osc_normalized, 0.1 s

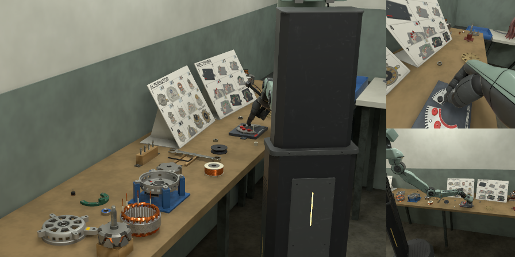R 850 4 46, 16 45 -88, 87 -48 -8, 0, tips 20 43 149, 23 65 150, 8 54 76, -13 51 68. Base. Camera -1744 479 884, 95 -8 -32, -8 -100 0

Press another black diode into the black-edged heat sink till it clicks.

[0.000, 0.000, 0.000, 0.000, 0.000, 0.000, 0.78, 0.000, -0.019, 0.000, -0.005, 0.025, 0.000, 0.000, -0.001, 0.015, 0.000, 0.002, 0.006, 0.000, 0.000, 0.000]
